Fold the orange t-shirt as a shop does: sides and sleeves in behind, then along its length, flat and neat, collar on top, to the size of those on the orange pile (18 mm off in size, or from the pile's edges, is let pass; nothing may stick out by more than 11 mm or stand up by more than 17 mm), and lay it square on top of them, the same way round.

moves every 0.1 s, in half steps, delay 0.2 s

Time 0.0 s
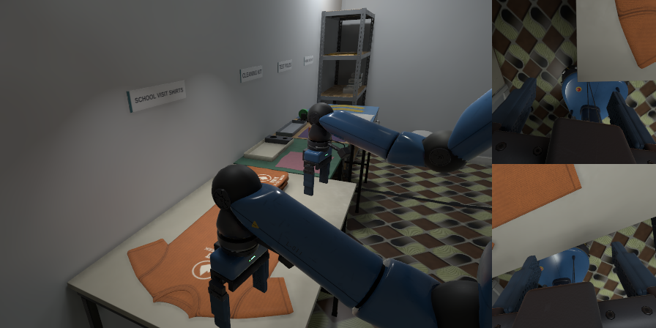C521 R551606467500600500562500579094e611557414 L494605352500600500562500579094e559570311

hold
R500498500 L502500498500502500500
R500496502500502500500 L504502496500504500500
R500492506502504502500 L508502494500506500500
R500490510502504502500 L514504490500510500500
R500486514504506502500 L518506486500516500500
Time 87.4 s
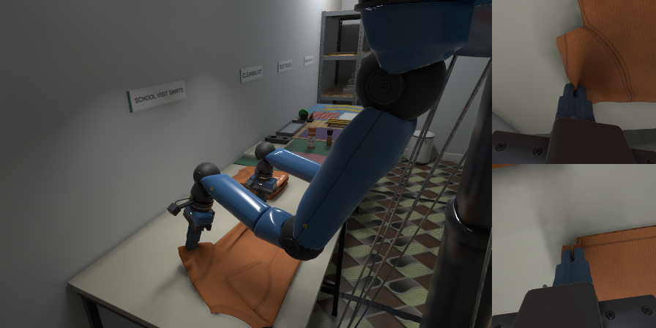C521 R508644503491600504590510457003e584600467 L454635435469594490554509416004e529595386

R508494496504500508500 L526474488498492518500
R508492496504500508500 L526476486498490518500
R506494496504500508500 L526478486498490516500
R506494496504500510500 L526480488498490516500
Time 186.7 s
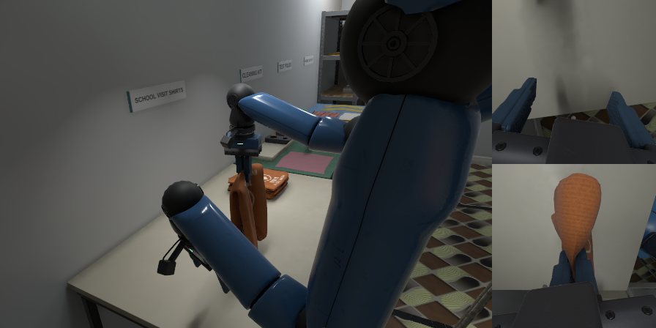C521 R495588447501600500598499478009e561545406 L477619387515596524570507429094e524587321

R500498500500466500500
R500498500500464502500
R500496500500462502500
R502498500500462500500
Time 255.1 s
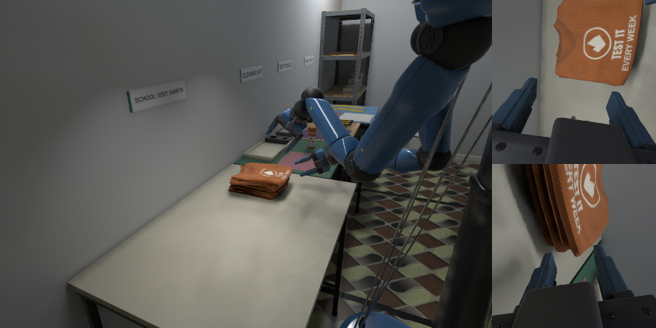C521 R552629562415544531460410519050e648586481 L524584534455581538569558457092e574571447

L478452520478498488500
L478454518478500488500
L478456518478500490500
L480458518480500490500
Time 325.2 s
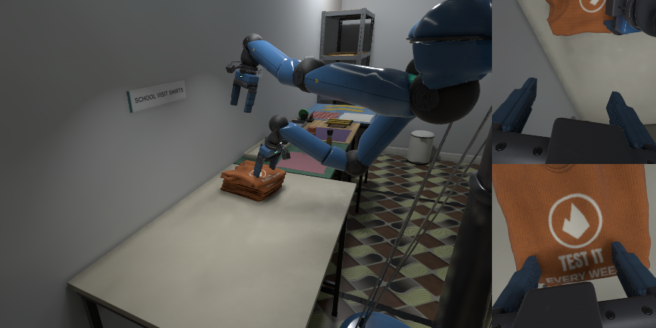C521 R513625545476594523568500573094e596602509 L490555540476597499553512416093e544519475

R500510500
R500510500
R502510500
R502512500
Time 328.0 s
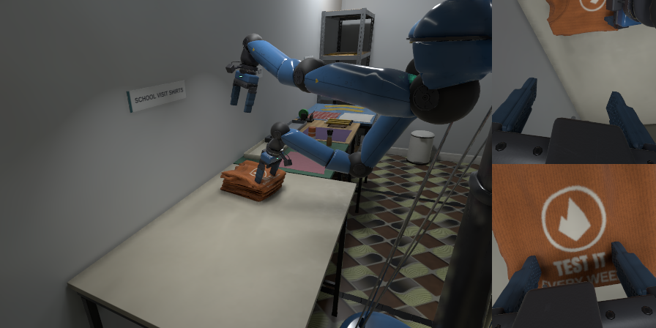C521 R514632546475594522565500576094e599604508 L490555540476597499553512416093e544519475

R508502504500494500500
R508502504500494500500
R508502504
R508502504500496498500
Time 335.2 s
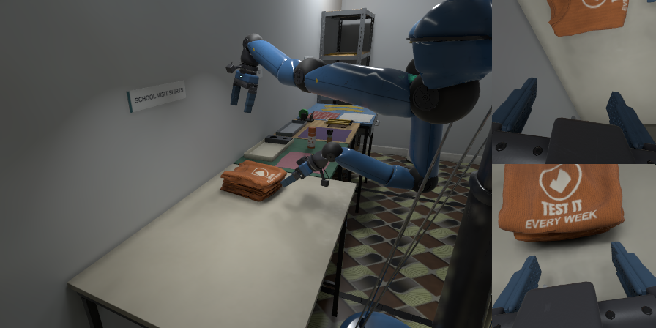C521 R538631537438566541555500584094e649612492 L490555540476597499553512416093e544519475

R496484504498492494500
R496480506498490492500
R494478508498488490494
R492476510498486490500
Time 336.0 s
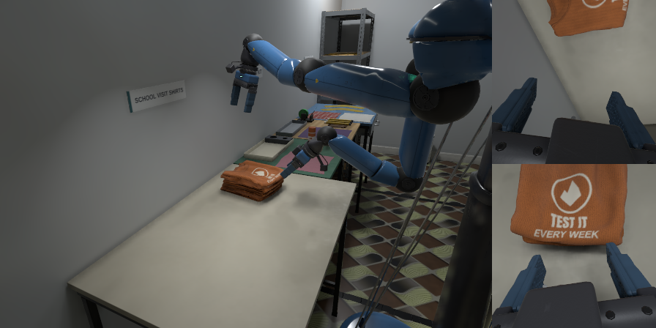C521 R535622541440574529540497592081e638613495 L490555540476597499553512416093e544519475

R484480520500476484497
R482484522500474482500
R480486524502472482496
R480488526502470482500
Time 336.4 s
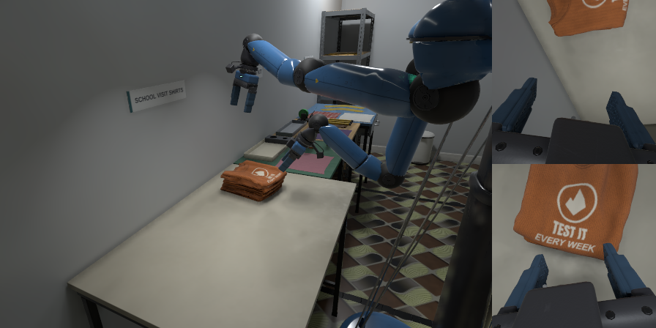C521 R532617545445582518522493597074e625612501 L490555540476597499553512416093e544519475

R480492526502468482496
R478494526504468482500
R476496528506470482497
R474498530506470484500
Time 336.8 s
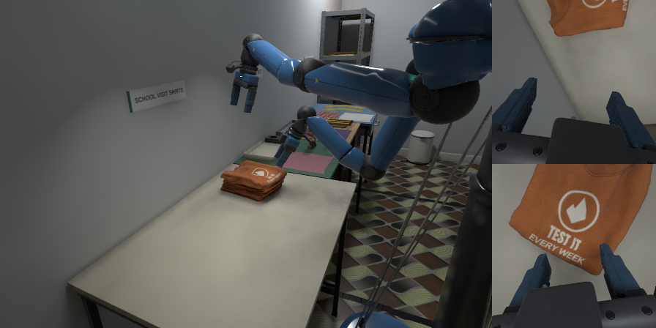C521 R527615551454589508497490599066e612608510 L490555540476597499553512416093e544519475

R472498530506468484497
R472498530508470484500
R472500532508470484497
R470500532508470486500
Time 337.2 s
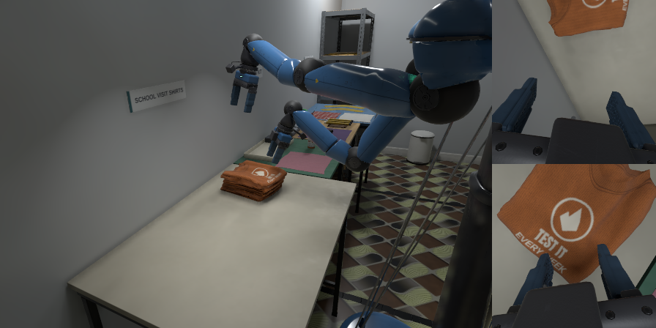C521 R520615558466594502470487594060e598600520 L490555540476597499553512416093e544519475

R468498532508472486497
R468498532508474486500
R468498532508476488500
R468498530508476490500
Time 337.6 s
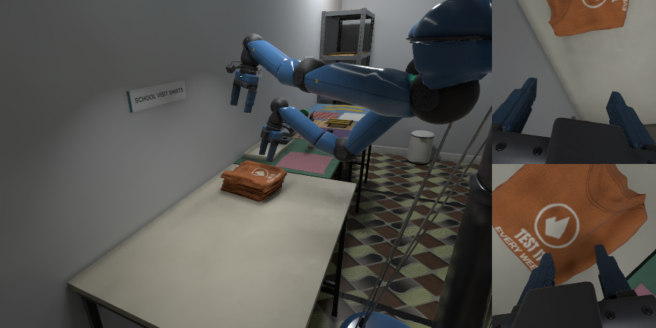C521 R514615564476597501450487586054e590594525 L490555540476597499553512416093e544519475

R468500528508478490496
R470502528508480490500
R472506526506480490500
R476510522506482490500
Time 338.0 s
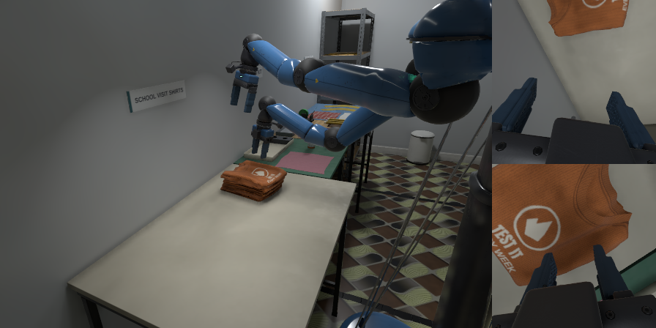C521 R507615571484599503435487575050e582585529 L490555540476597499553512416093e544519475

R478512520506484490496
R482516514504484492500
R488518510502486494500
R494520506502490494500
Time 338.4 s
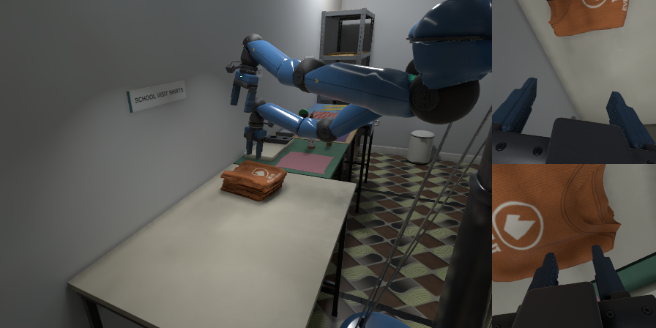C521 R501618576491600505424490565046e575576533 L490555540476597499553512416093e544519475

R496518504502492494500
R498518502502494496500
R498516500502494496500
R498512498
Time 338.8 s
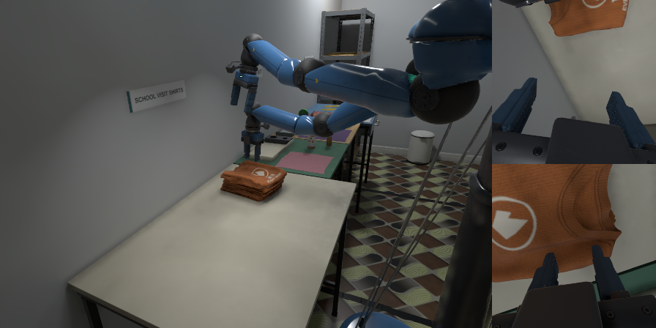C521 R500623577496600506419493558046e571571534 L490555540476597499553512416093e544519475

R498510500500496498500
R500508500
R502504500
hold
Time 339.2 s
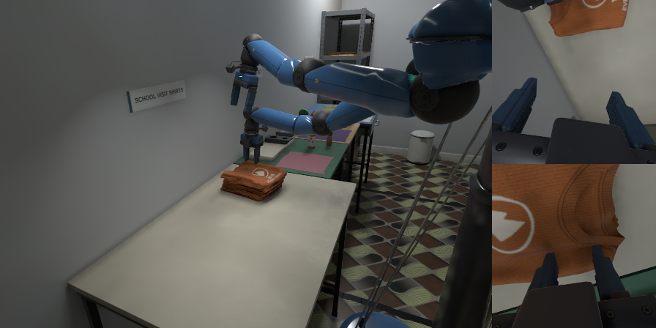C521 R500625577498600506417495556046e570570534 L490555540476597499553512416093e544519475

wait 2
R500500500
R500502500
R500504498
R500508498
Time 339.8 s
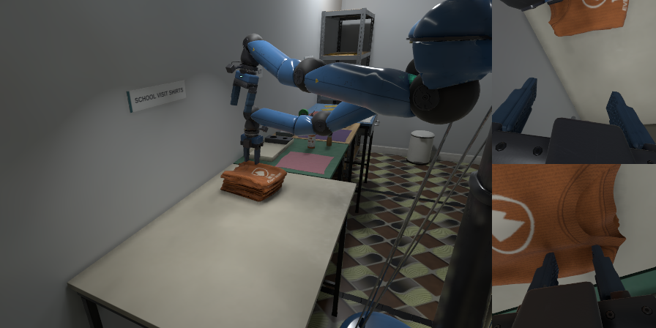C521 R500626577498600506417495556046e570570534 L490555540476597499553512416093e544519475

R500510498
R500510498
R500510498
R498510498
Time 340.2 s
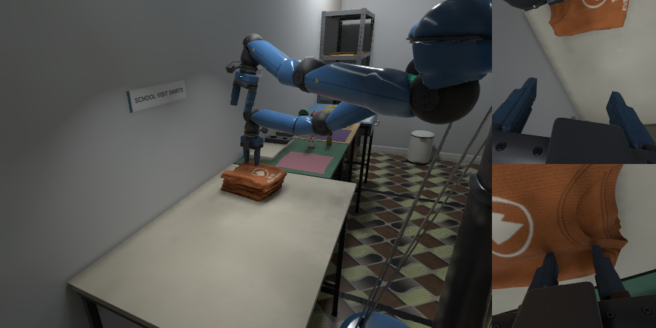C521 R500628577498600506417495556046e570570534 L490555540476597499553512416093e544519475

R498510498500500500497
R500510498
R500510498
R500510498500500500509
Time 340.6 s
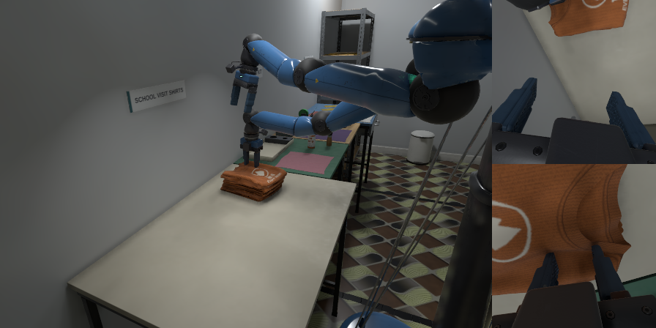C521 R499630577498600506417495556046e570570534 L490555540476597499553512416093e544519475

R500510498
R500510498
R500510498
R500508500
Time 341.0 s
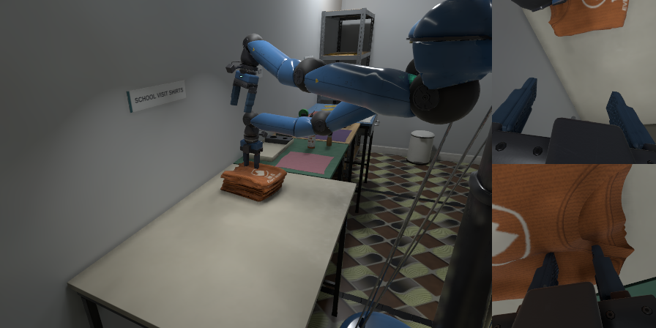C521 R499632576498600506417495556046e570570533 L490555540476597499553512416093e544519475

R500508500
hold
R500500500
hold
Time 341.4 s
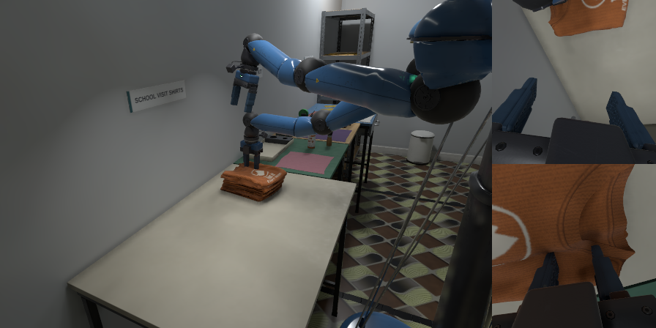C521 R499633576498600506417495556045e570569534 L490554540476597499553513416093e544519475

hold
hold
hold
hold
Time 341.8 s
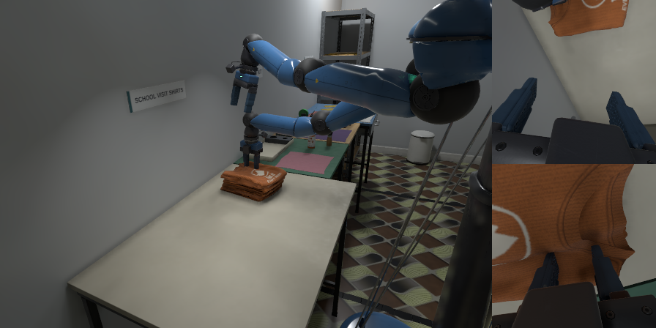C521 R499633576498600506417495556045e570570533 L490555540476597499553512416093e544519475

R500502500
R500498500
R500492500
R500488500
R500482498
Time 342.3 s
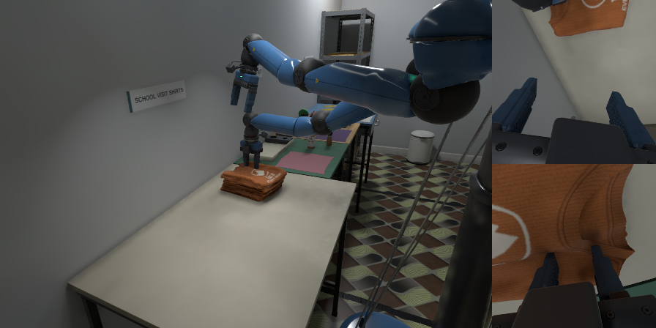C521 R499632576498600506417495556045e570570533 L490555540476597499553512416093e544519475

R500478498
R502476494
R502476490498500502500
R504480484496498502500
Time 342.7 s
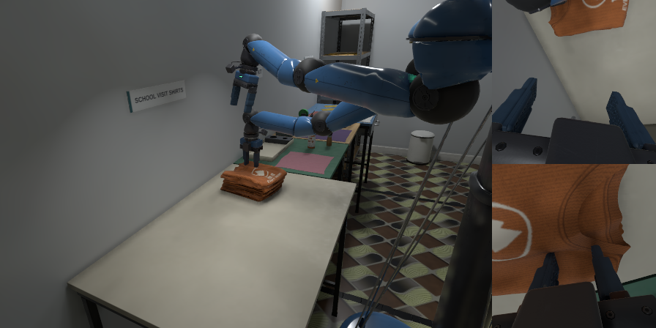C521 R499629576498600506417495556045e570570533 L490555540476597499553512416093e544519475

R504482480496498502500
R504488478496500502500
R504496476496500504500
R504500478496500504500
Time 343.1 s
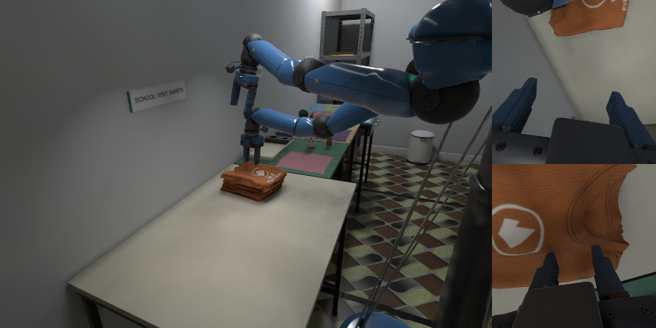C521 R500624573496600504417495555045e571573532 L490555540476597499553512416093e544519475

R504506480496500502500
R504508482496500502500
R504508486
R502506490498500502500
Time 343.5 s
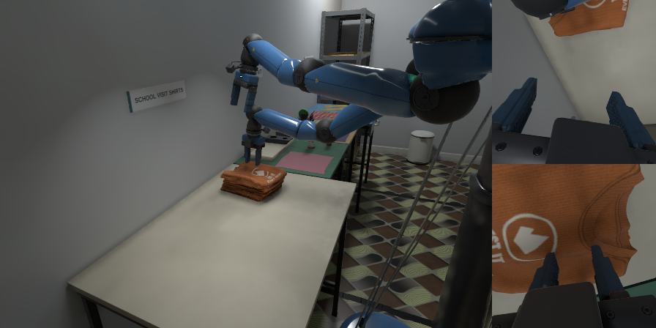C521 R501625568494600500417495555045e574578529 L490555540476597499553512416093e544519475

R500502494
hold
R500500498
hold
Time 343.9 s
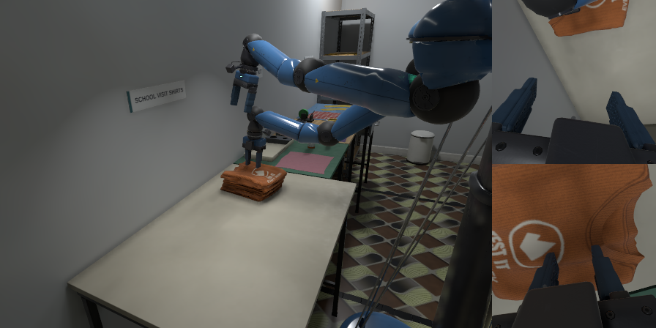C521 R501626566493600499417494555045e575579529 L490555540476597499553512416093e544519475

hold
hold
R502500500
R502504500
R500506500
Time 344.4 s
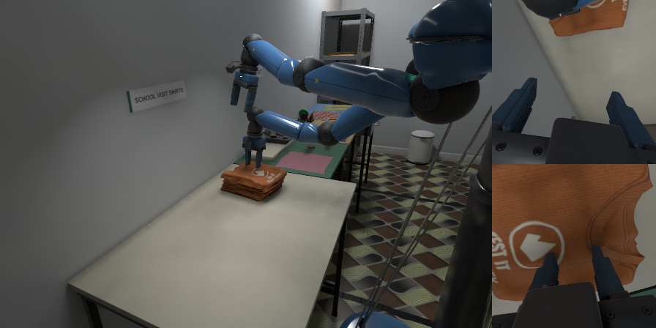C521 R501626566493600499417494555045e575579529 L490555540476597499553512416093e544519475

R498508498
R498510498
R500512498
R500510498
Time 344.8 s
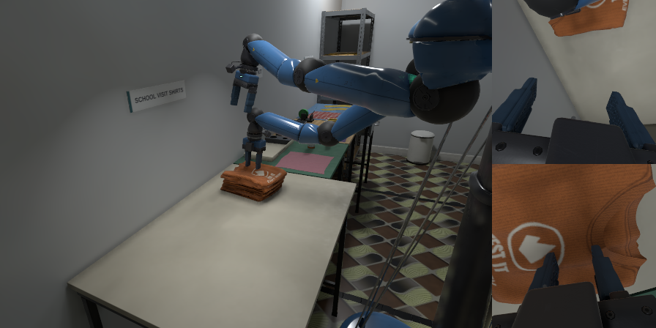C521 R501628566493600499417494555045e575579529 L490555540476597499553512416093e544519475

R500510496
R500510498
R500512498
R498510498
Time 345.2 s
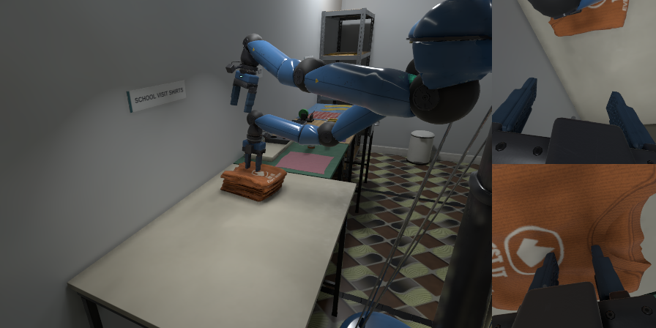C521 R501630565493600499417494555045e575580528 L490555540476597499553512416093e544519475

R498510498
R500510498
R500512498
R500510498
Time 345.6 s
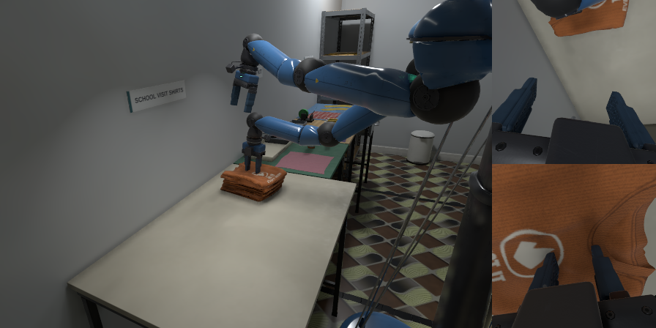C521 R500632565493600499417494555045e575580528 L490555540476597499553512416093e544519475

R500500500
hold
R500502500
hold
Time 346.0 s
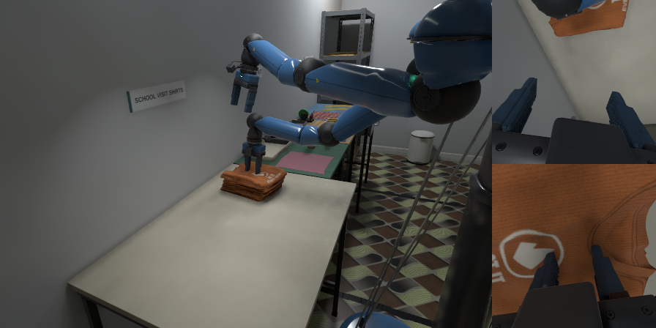C521 R500633565493600499417494555045e575580528 L490554540476597499553513416093e544519475

hold
hold
hold
hold
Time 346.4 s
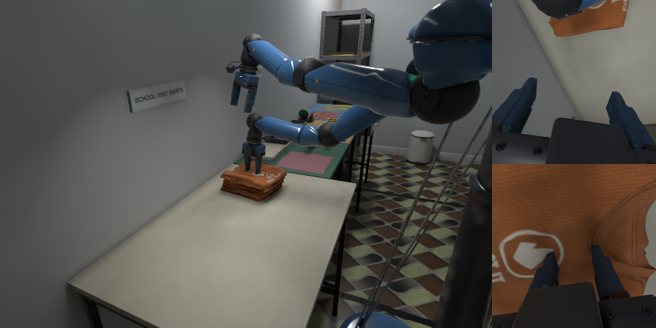C521 R500633565493600499417494555045e575580528 L490555540476597499553512416093e544519475

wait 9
R500500500
R500496500
R500492500
R500486500
R500482500
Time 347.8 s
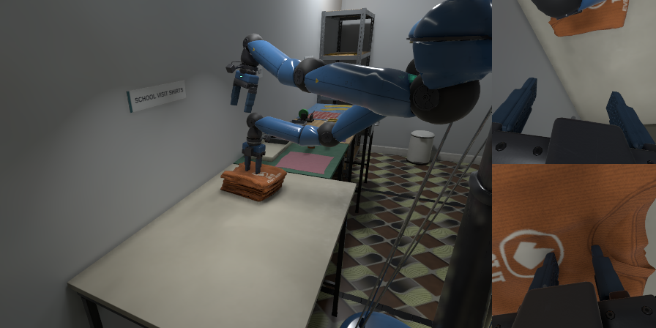C521 R500632565493600499417494555045e575580528 L490555540476597499553512416093e544519475

R500478498
R498476496498500500500
R496478492
R494480486498500502500
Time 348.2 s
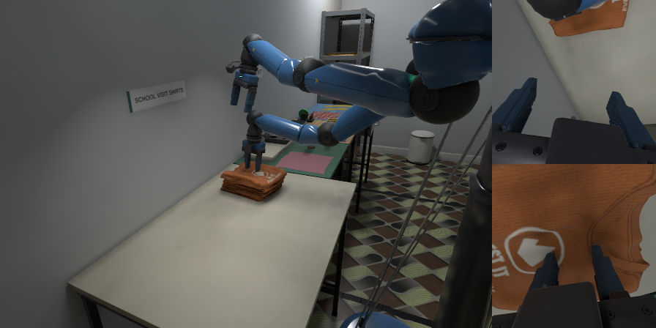C521 R500629565493600499417494555045e575579528 L490555540476597499553512416093e544519475

R492482482496500502500
R492486480496500502500
R490492478496498502500
R490500478496498502500
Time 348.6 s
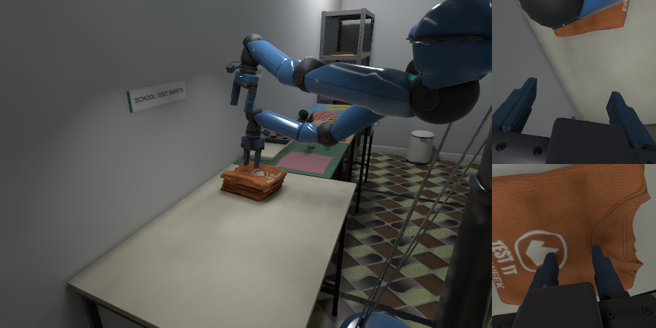C521 R499624562492600497417495556045e574579528 L490555540476597499553512416093e544519475

R492506482496500502500
R494508486496500502500
R496508488
R496506490498500502500
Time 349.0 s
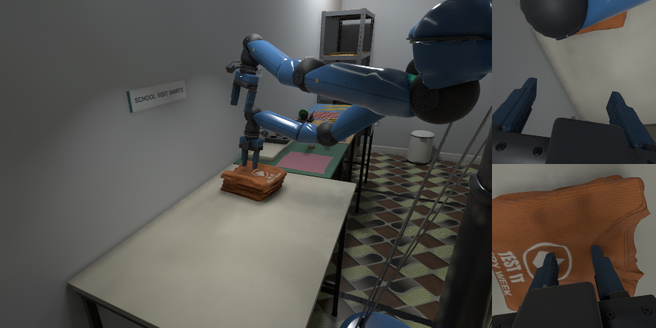C521 R497625557490599494417495555045e573579526 L490555540476597499553512416093e544519475

R498504494
hold
hold
hold
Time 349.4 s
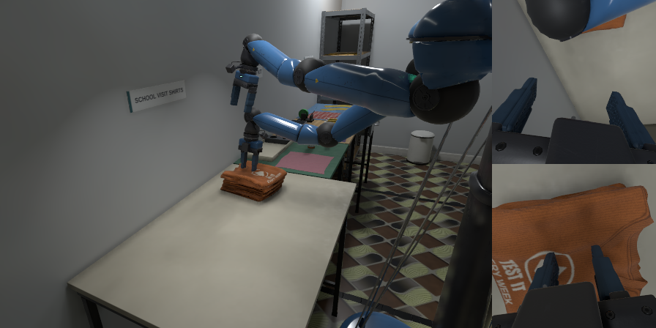C521 R496626556489599492417495555045e574579526 L490555540476597499553512416093e544519475

R500500498
R500502498
R500504498
R500508500
R500510498
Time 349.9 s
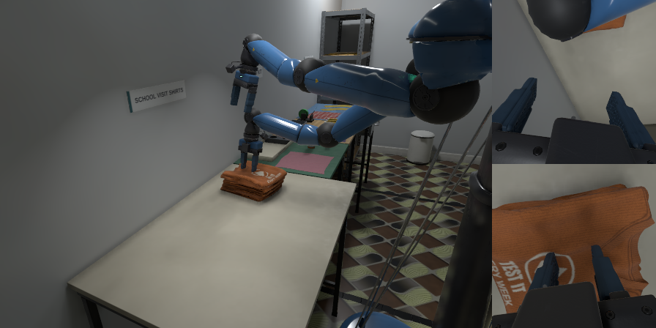C521 R496626555489599492417495555045e574579526 L490555540476597499553512416093e544519475

R500510498
R500510498
R500510498
R498510498
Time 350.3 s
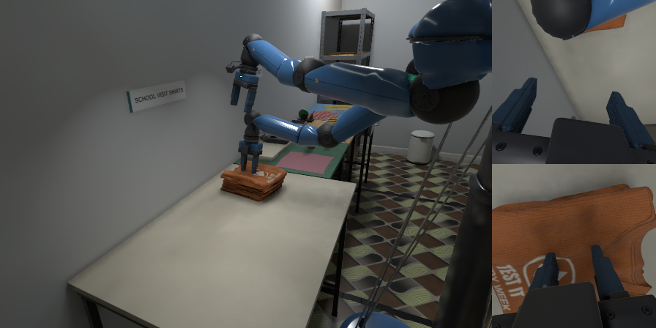C521 R496628555489599492417495555045e574580525 L490555540476597499553512416093e544519475

R498510498
R500510498
R500510498
R500510498
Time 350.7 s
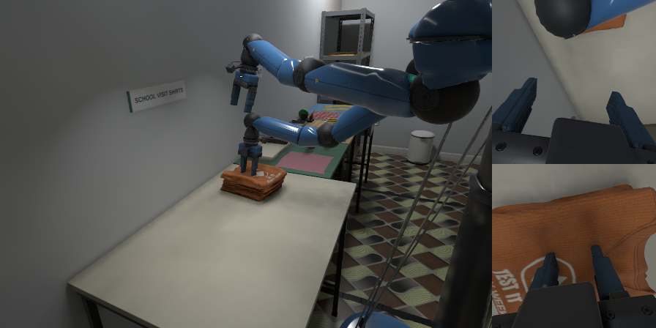C521 R495631555489599492417495555045e574580525 L490555540476597499553512416093e544519475

R500510498
R500510498
R500508498
hold
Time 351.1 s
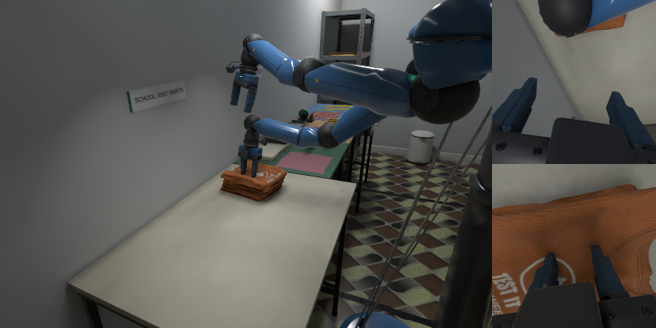C521 R495633555489599492417495555045e574580525 L490554540476597499553513416093e544519475

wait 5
R500504500
R500502500
R500496498
R500488498
R500482498
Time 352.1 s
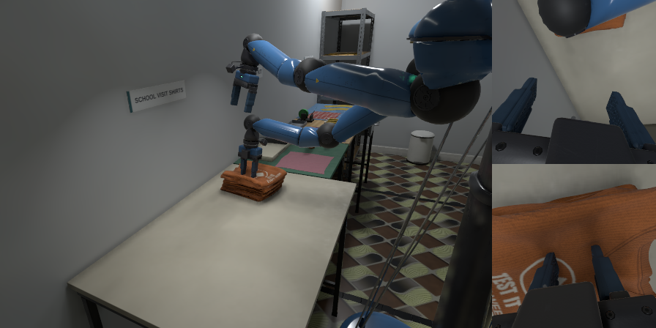C521 R495633555489599492417495555045e574580525 L490554540476597499553512416093e544519475

R498476498
R496472496
R494472492498500502500
R490474488496500502500
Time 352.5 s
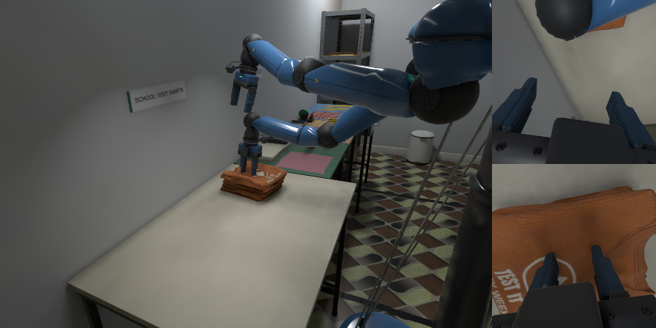C521 R495629554489599492417495555045e574580525 L490555540476597499553512416093e544519475

R486476484496500502500
R484482482496500502500
R484490482496500504500
R486498482496500504500
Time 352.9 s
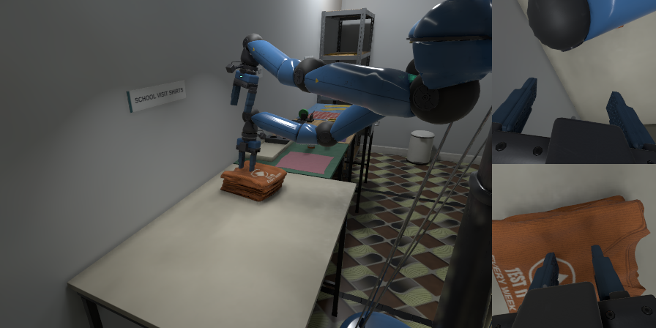C521 R493624552488599490417495555045e572578525 L490554540476597499553512416093e544519475

R486506482496500502500
R488510486496500502500
R490510488496500502500
R492506492
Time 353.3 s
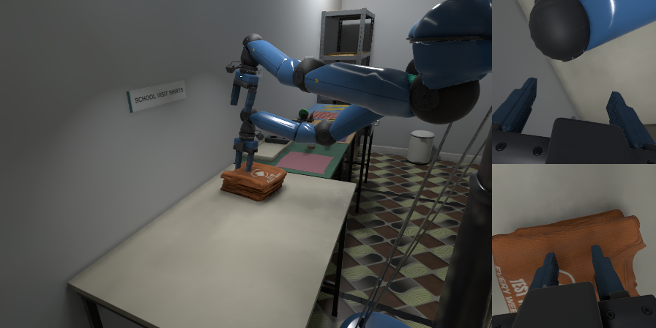C521 R490623548486598487417495555045e571577524 L490555540476597499553512416093e544519475

R496502494498500502500
R498500496
hold
hold
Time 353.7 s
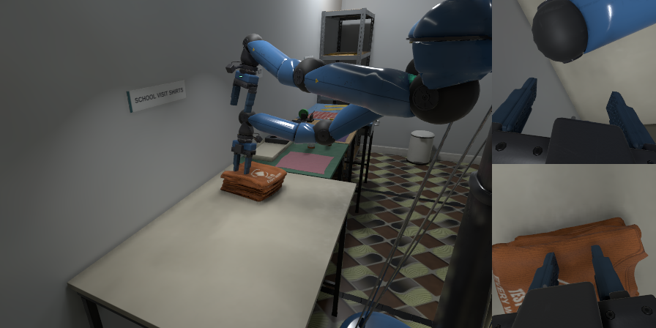C521 R488625546485598485417495555045e570576524 L490555540476597499553512416093e544519475

hold
R502502500
hold
R500504500
R500508500502500500500
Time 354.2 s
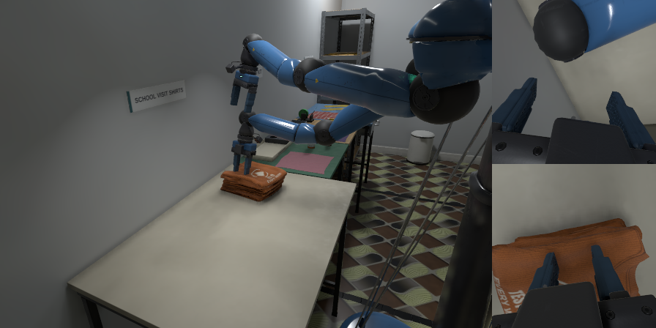C521 R488625546484598485417495555045e570577524 L490555540476597499553512416093e544519475

R500510500
R500512500502500498500
R500512500
R500510498
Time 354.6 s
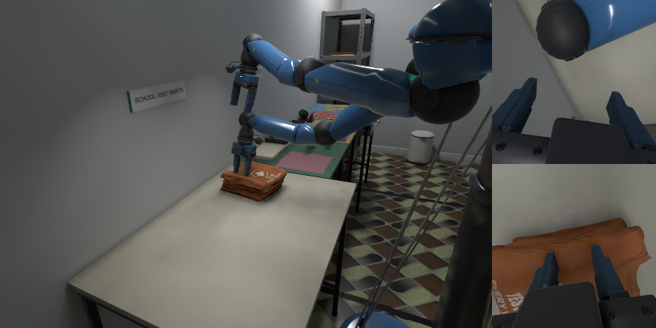C521 R488628546485598486417495555045e570577523 L490555540476597499553512416093e544519475

R502510500
R502510500
R502510500502500500500
R500510500
